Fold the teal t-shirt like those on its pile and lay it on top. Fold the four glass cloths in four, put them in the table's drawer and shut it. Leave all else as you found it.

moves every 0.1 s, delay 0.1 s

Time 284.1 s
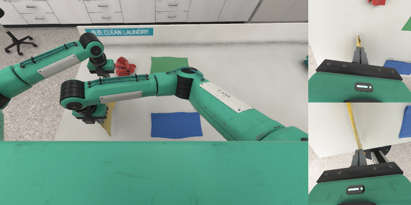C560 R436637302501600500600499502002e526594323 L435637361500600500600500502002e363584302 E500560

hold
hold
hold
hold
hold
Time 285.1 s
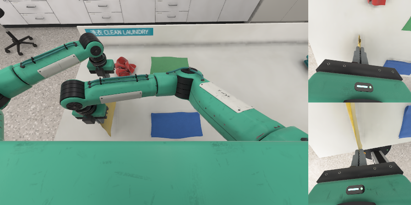C561 R436637302501600500600499502002e526594323 L435637361500600500600500502002e363584301 E500560

hold
hold
hold
hold
hold
R505502499500500501500 L505502499500500501500
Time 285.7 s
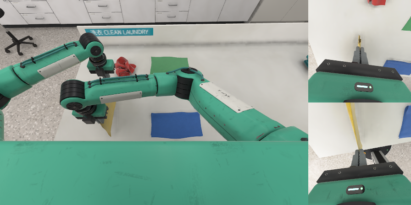C561 R436637302501600500600499502002e526594323 L435637361500600500600500502002e363584301 E500560

R510505499500499503500 L509505500500499502500
R515509499500499504500 L514508500500499504500
R518511499500500505500 L517510500500500505500
R519512499499500506500 L518511500501500505500
R518512499499500506500 L517511500501500505500
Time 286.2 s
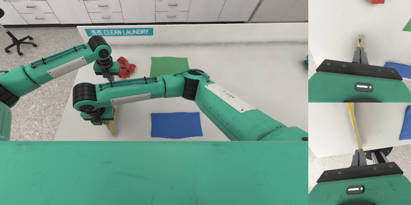C561 R441641302495600501600505502002e534598324 L440640361495600499600505502002e368587306 E500560

R517512499500500505500 L517512499500500506500
R517512499500500505500 L517512500500500506500
R518513499500500506500 L518512500500500506500
R518513499500500506500e531508499 L518512499500500506500
R518513499500500506500 L517513499501500506500e522504513
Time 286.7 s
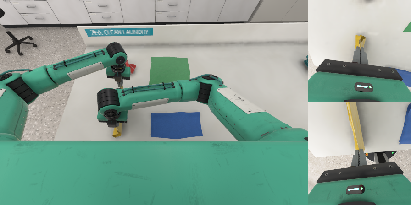C561 R450647302485599500599515502002e550605323 L448647361485599500599515502002e379591312 E500560

R517513499499500506500 L517512500501500505500
R517513499499500505500 L517512500500500505500
R517513499500500505500 L517513500500500505500
R517514499500499505500 L516513500501500506500
R516514499500499505500 L516513499501500506500
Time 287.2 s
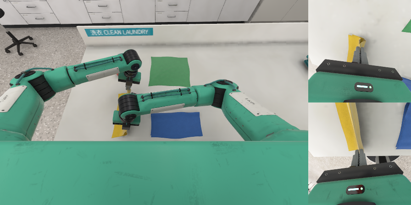C561 R460656302474597499596526502002e566609320 L458655361474597499597526502002e391594318 E500560

R516514499500500505500 L517514499500500505500
R517513499500500505500 L517513500500500505500
R517513499500500505500 L516513500500500505500
R517514499500500505500 L517513500501500504500
R517514499500500505500 L517513500501501504500
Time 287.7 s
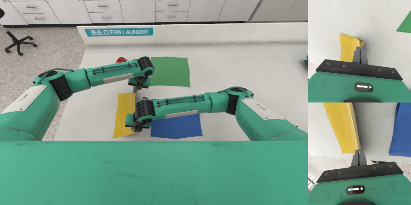C561 R468663303465594499594535503002e580614314 L467663361464593499593536503002e404598322 E500560

R516513499500500504500e525501490 L516512499500501504500
R513510499500500503500e519499493 L512509500500500503500
R509507499500500502500 L508507500500500502500
hold
L500500499501500501500
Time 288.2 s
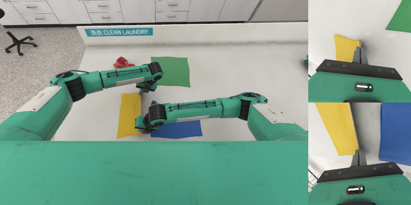C561 R476670303458591499591542503002e591615309 L474670362458591499591542502002e414601323 E500560

hold
hold
R500500499500500501512 L500499500500500500512
hold
hold
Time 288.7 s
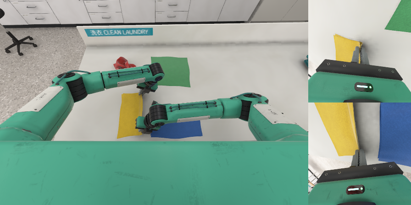C561 R476670303458591499591542502004e592615309 L474670362457590499590543502014e415601323 E500560

hold
R500499499500500500512 L500499499500500500512
hold
hold
hold
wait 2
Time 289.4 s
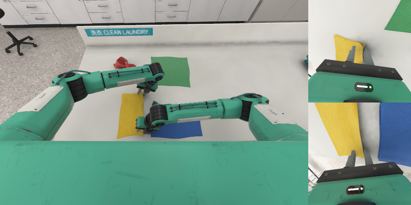C561 R476670303457590499590543502026e592615308 L474670362457590499590543502026e415601323 E500560

R499500499 L499499498
hold
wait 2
R505492500 L504493499
R510485500500500499500 L509486500
R513481499 L514482500e510490507
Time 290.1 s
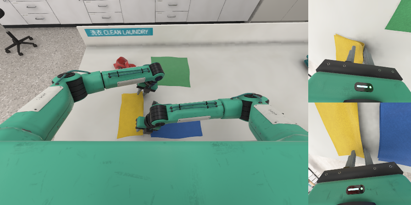C561 R477669303457590499590543502026e593615308 L475669362457590499590543502026e415601323 E500560

R514482499500500499500 L516482499500500499500e511486509
R511488501500501496500 L513488501500501497500e506490506
R507495504500501493504 L511495503500501494504e501497502
R505500507500501492500 L509499507500501491500
R504501511500502491503 L508500511500502491500
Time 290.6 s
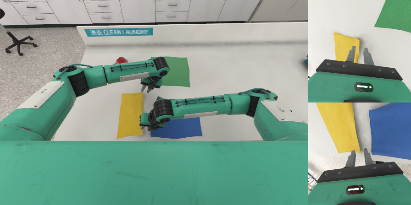C560 R482662304462592499592538502026e596610311 L481662362460592499592540501026e418597327 E500560

R504500515500502491500 L508501515500502491500
R504500520500501491503e488488513 L508500520500501491504
R504500524500501491500e487486514 L507500524500501491500
R503500527500502491500 L507500527500502491500
R503500531500502491500 L506500531500502491500
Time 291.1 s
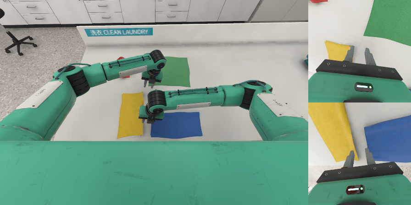C561 R485663314479598500598521499035e590604317 L487663373478598500598522499034e419596327 E500560

R503500534500502491504 L505500534501501490505
R502500537500502491500 L504501537501501490500
R502500538500501492500e483487512 L503501538500502491500
R502500531500501494500e485488510 L502500532500502493500
R502500523500501495500 L501499522501501496500
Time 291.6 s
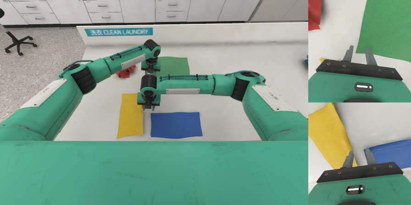C561 R487663333496600500600504496039e581598323 L490663392496600499600504496039e426595328 E500560

R500499511 L500499510501500498500
hold
hold
hold
L500499499
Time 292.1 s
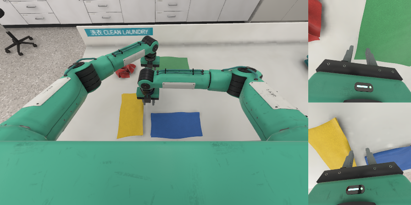C561 R487663340500600500600500495039e578596325 L490664399500600500600500495039e429594329 E500560

B506496500
B515489500
L501500501 B525481500
B534475500
R503500501 B541470500
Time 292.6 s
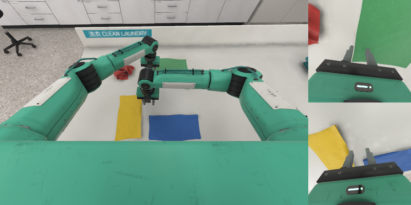C560 R487663341501600500600499495039e581596328 L491663400501600500600499495039e432594332 E500560

B545466500
B547465500
B547466500
B543469500
B537472500
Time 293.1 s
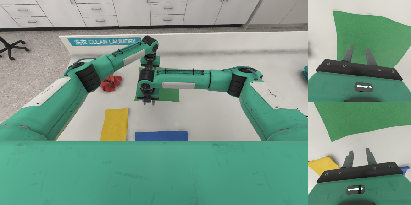C561 R487663340500600500600500495039e580596328 L490664399500600500600500495039e431594331 E500560

B529478500
B520485500
B510493500
hold
hold
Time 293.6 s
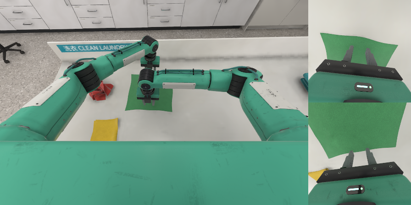C561 R486664339500600500600500495039e577596324 L489664398500600500600500495039e428594327 E500560

hold
hold
hold
hold
hold
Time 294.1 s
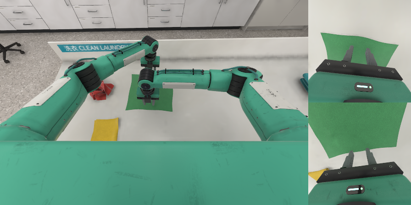C561 R487664340500600500600500495039e578596325 L490664399500600500600500495039e429594328 E500560

hold
hold
R500502500 L501502499
R500506500 L501505500500501500500
R500509500500501500500 L502508500
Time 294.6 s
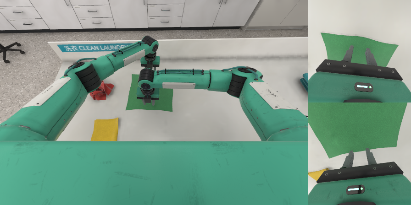C561 R487664340500600500600500495039e578596325 L490664399500600500600500495039e430594328 E500560

R500511501 L502511501500501500500
R499512501500501500500 L502512501
R499512501500502500500 L502511501501501500500
R499510501 L502508500
R500506500 L502505499500501500500
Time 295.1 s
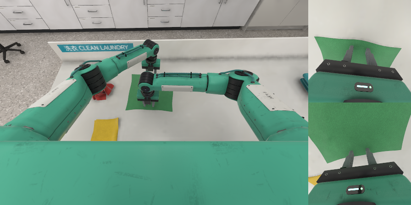C561 R486670341500600499600500492039e577600324 L491670400500600500600500493039e434596328 E500560

R500502500 L500502499
hold
R500499499
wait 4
R501499499
hold
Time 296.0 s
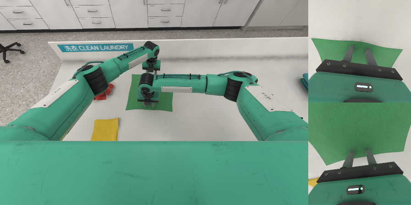C561 R486672341500600500600500492039e577601323 L492672400500600500600500492039e436596327 E500560

hold
hold
R500500499 L500499499
R500501499 L500501499
R500502499 L500502499
R499502499 L500502498
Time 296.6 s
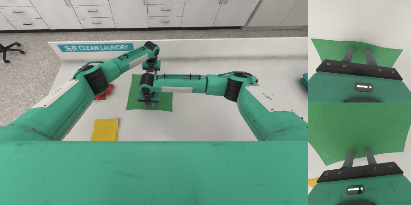C561 R487673341500600500600500492039e577601323 L492673400500600500600500492039e437596327 E500560

R499502499
R500502499
R501503499
L499503498
hold
hold
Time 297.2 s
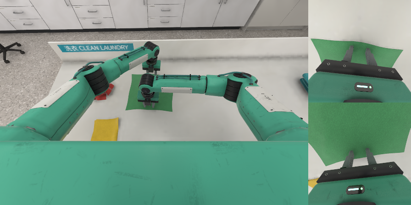C560 R487673342500600500600500492039e577601323 L492673401500600500600500492039e437597328 E500560

R500502499500500500497 L500502498500500500496
hold
hold
hold
R501502499500500500495 L499502498500500500496
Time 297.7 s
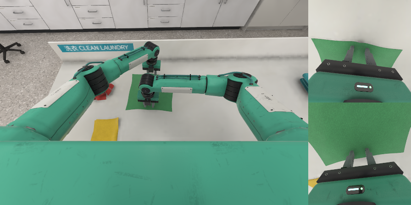C560 R486673342500600500600500492036e577601323 L492673401500600501600500492035e436597328 E500560

hold
hold
hold
L499503499
hold
L499502498
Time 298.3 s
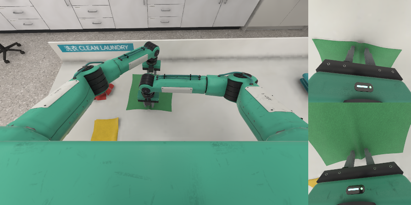C560 R487673342500600500600500492031e577601323 L492673401500600501600500492032e436597328 E500560

hold
R500503499
hold
R501502499
L499503499
hold
L499502498
hold
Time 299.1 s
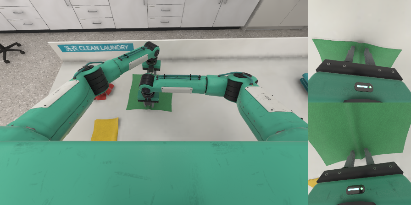C560 R487673342500600500600500492031e577601323 L492673401500600501600500492031e437597328 E500560

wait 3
L499503498
hold
hold
R500503499
L499502498
hold
R500502499 L499503499
hold
hold
L499502498
hold
hold
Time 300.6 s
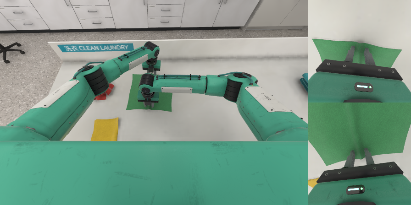C560 R486673342500600500600500492031e577601323 L492673401500600501600500492031e436597328 E500560

hold
hold
L499503498
hold
hold
hold
L499502498
hold
R500503499
L499503498
R500502499
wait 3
L499502498
hold
hold
L499503498
hold
hold
R500502499500500500495 L499502498499500501495
hold
L499503498
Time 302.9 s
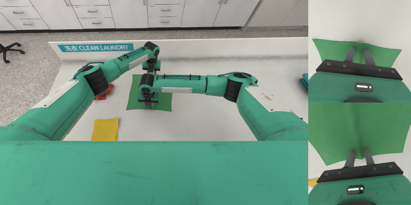C560 R487673342500600500600500492028e577601323 L492673401500600501600500492031e437597328 E500560

R500503499
R500503499501500500496 L499502498500500500496
R501502499
L499503499
hold
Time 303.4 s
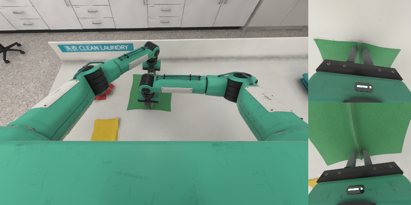C560 R487673342500600500600500492022e577601323 L492673401500600501600500492023e437597328 E500560

R500502499500501500496 L499502498499500500495
R500503499
hold
R500502499
R500502499500500500495 L499503498500500500495
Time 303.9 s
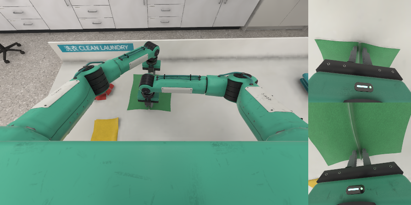C560 R487673342500600500600500491019e577601323 L492673401500600500600500492018e437597328 E500560

hold
L499502498
hold
R500502499500500500496 L499502498500500500496
hold
L499503498
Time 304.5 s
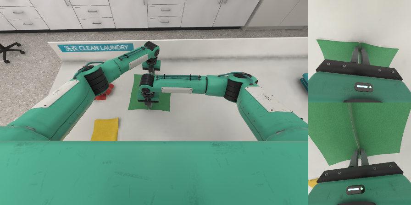C560 R487673342500600500600500492010e577601323 L492673401500600501600500491009e436597328 E500560

hold
R500503499500500500497 L499502498499499500497
R500503499500500500505
R500502499 L500503498500500500505
hold
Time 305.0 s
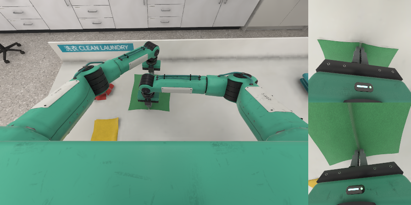C560 R487673342500600500600500492005e577601323 L492673401500600500600500492005e437597328 E500560

R500502499500500500495 L499502498500500500495
hold
hold
L499503498
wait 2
R500495499 L499495498
R500486499 L499486499499500501500
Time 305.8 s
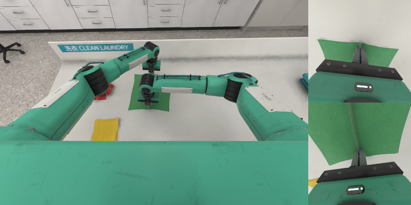C560 R487673342500600500600500492003e577601323 L492673401500600501600500492002e436597328 E500560

R499475499 L500474499
R500467498 L501467498499500500500
R500464497 L500465497
R499464496e501483508 L500464496
R500465494 L500464494
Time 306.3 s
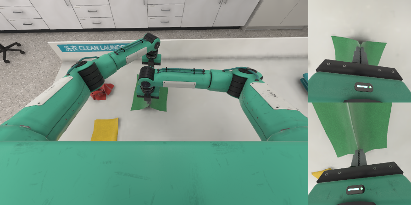C561 R487659341500600500600500492002e579596325 L492659400500600499600500492002e432592329 E500560

R500465492 L500464492e490485505
R500469489 L500468489
R501474487500499499500 L501474487
R504480482 L502480483500499500500
R506484478500498500500 L504485478500498500500
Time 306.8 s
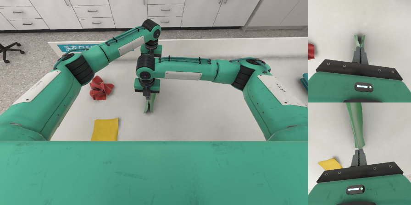C561 R487642336500600500600500492002e580588328 L492642395500600499600500492002e424586331 E500560

R510487472500497500500 L506488473500497500500
R513489468499497500500 L508489469499497500500
R514492466499497500500e512498497 L507492466499497500500
R513494465 L506494465500498500500
R510497466500498500500 L504497466500498500500e490506496
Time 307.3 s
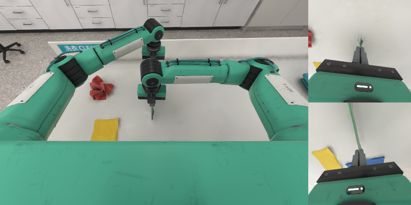C561 R492636323500600500600500496002e586587327 L495635383500600499600500496002e418588330 E500560

R508500467500497500500 L503500468499497500500e491506496
R507502467499497499500 L502502467499497500500e492508495
R506503467499498499500 L501504468500498500500
R504504474 L501504474500498500500
R502503482500498500500 L501504481
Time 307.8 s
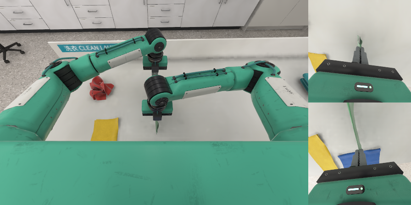C561 R498635303500600500600500501002e587590325 L497635363500600500600500501002e412592327 E500560

R501501490 L500503491
L500501497
R500500499
hold
hold
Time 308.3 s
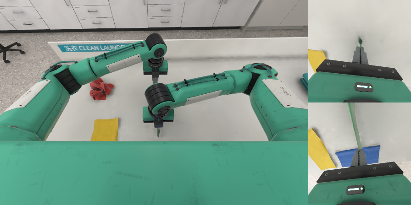C561 R498636299500600500600500503002e587592325 L497636358500600499600500502002e411594326 E500560

hold
hold
R495502499500500499500 L495502499500500499500
R491506498500500498500 L491506499501500497500
R486509498500501496500 L486509499501500496500
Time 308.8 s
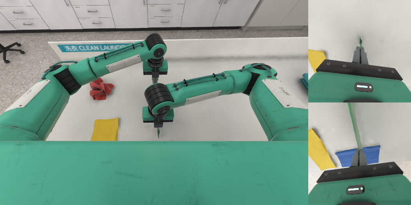C561 R497637299501600500600499503002e585592325 L496637358500600499600500502002e410595326 E500560

R483511499500501496500 L483510499501499495500
R482512499500500495500 L482512499501499495500
R483512498500500495500e472493508 L483512499500500495500
R483512498500500495500e471486510 L484512498500500494500
R483512499500500494500e472494506 L484512498501500494500
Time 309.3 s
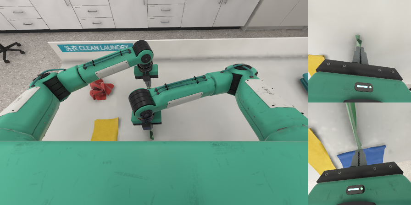C561 R489643298509600500600491502002e572593328 L488643358509600500600491503002e399599319 E500560

R484512499500500494500e473501502 L483513498500500494500
R484512498500500495500 L484513499500500494500
R484512499500500495500 L485513499500500494500
R485513499500500495500e473496501 L484513499501500494500
R485514499500500495500e472489503 L484513499501500495500
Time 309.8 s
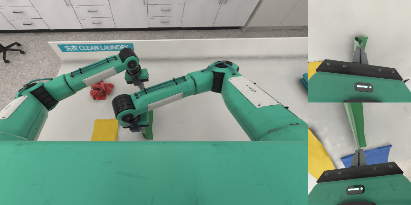C561 R481650298519598500598481502003e557593329 L480650358519598500598481503002e387603311 E500560

R485513499500500495500e473494500 L484513498500500495500
R485513499500500495500 L485513499500500495500
R485513499500500495500 L485514499500500495500
R486514499501500495500 L485514498500500495500
R485514498501499496500 L485513498501500495500
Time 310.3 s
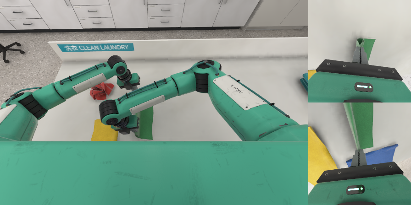C561 R471659298531595499595469502003e542592328 L470658358530595501595470502002e378606302 E500560

R484513498500499496500 L485513499501500495500
R485513499500500496500 L485513499500500495500
R485513499500500496500 L485513499500500496500
R485513499500500496500 L486512499500500496500
R489510499501500497500 L488510498500500497500e492499492
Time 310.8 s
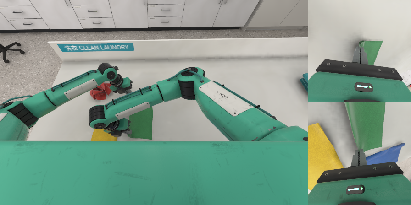C561 R462666298539592500592461502002e529596323 L461666358539592501592461502002e371608294 E500560

R493506499501500498500 L492507498500500498500
R497502499
hold
hold
hold
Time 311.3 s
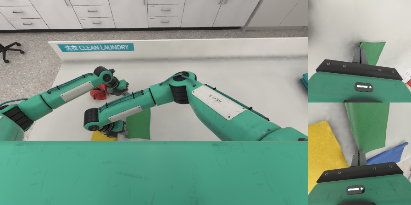C560 R458670298542591500591458502002e523597320 L457670357542591501591458502002e369608291 E500560

hold
L501499499
hold
L502499499
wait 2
R501500499500500500512 L501499499500500500512
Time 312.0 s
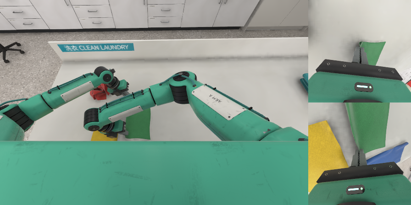C561 R458670298542591500591458502002e523597320 L457670357542591501591458502002e369608291 E500560

hold
hold
hold
R500499499500500500512 L500499499501500500512
hold
R501499499 L501499499500500500500
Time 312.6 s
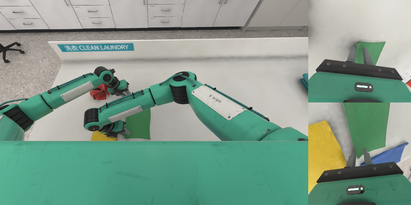C561 R458670298542591500591458502027e523597320 L457670357542591501591458502026e369608291 E500560

hold
hold
hold
R494491499 L495490499
R487482499 L489481499
R487476499500499502500e491486502 L486476499500501501500
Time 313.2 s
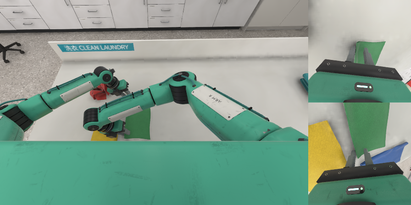C561 R458670298542591500591458502026e522597320 L457669357542591501591458502026e368607291 E500560

R492473500500497504500 L486474498501502502500
R503474503499495508500 L490476498501504505500
R515477506499493512503 L493481498501505508503
R525479509498492514500 L496484498502506509500
R531481511498492514500 L496486496502507509500
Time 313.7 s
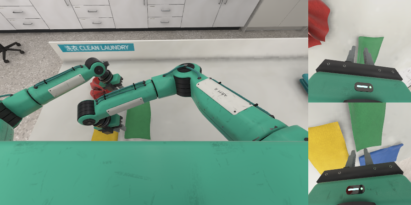C560 R456656300531595502595469509029e528590325 L450657357536593501593464497029e364600292 E500560

R535483512498492514500 L495487495501507508500
R536485512498491513500 L495487495501506508500
R536488512498492512500e560492505 L495487495502506508500
R535490512498492510500e557490502 L495487495502507508500
R534492511499492505500 L495488495501507506500
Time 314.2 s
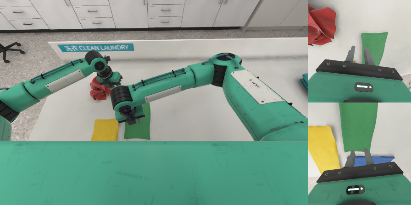C561 R474647306505600501597495526029e561586332 L446649355521598500597480484029e363596295 E500560

R533493511500492501500 L495488496500507504500
R534493512500492500500 L495488496500507504500
R535494512500492500500 L495488495501507504500
R535495513500493500500 L496489495501507504500
R536495513500493499500 L495489495500507505500
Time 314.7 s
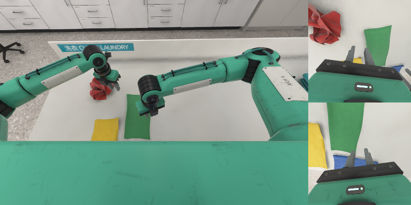C561 R493643314499600501591500541029e585579330 L443643353512599500595489470029e362591297 E500560

R536495513500492499500e535485490 L495489495500507504500
R536496514500492500500 L495490495500507504500
R536497514500492500500 L494491494501507504500
R536498514500493500500 L495491495501507504500
R529498511500494500500 L497492496500505503500
